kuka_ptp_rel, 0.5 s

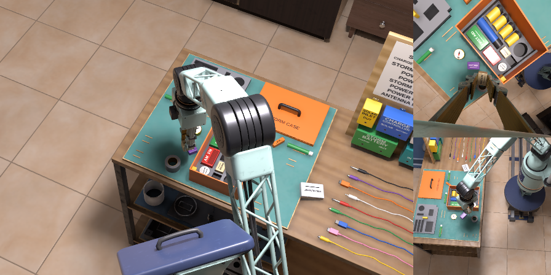R joints -28 33 100 1 46 90, 704 364 945, 0 1 -100, -88 -47 -1, 29. Torso joints 20. Base. Camera -346 174 2612, 54 6 -84, 18 -98 4

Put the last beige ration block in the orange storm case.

PTP_REL {A1 1.96, A2 -3.67, A3 5.13, A4 0.09, A5 -1.58, A6 -21.84}
GRIP(20.6)
